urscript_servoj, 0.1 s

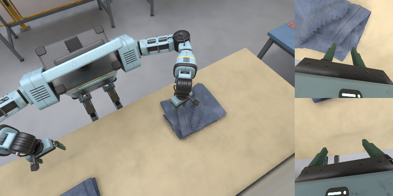R joints -28 107 74 124 107 -93 50, 401 -329 174, 0 6 -100, 2 -100 -6, 110. L joints -34 114 70 107 -82 88 -135, 490 378 139, 5 1 -100, 10 -99 0, 48. Torso joints 354. Base. Camera 834 -3 1058, -46 23 -86, 50 87 -3
servoj([-0.4958, 1.8722, 1.2851, 2.1701, 1.8665, -1.6205, 0.8761]) # right
rq_move(0) # right
servoj([-0.5980, 1.9838, 1.2156, 1.8663, -1.4307, 1.5333, -2.3613]) # left
rq_move(143) # left
set_torso([0.354])
set_base([0.000, 0.000, 0.0000])

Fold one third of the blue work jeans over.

servoj([-0.4963, 1.8720, 1.2848, 2.1691, 1.8660, -1.6206, 0.8748]) # right
servoj([-0.5930, 1.9640, 1.2093, 1.8586, -1.4070, 1.5584, -2.4670]) # left
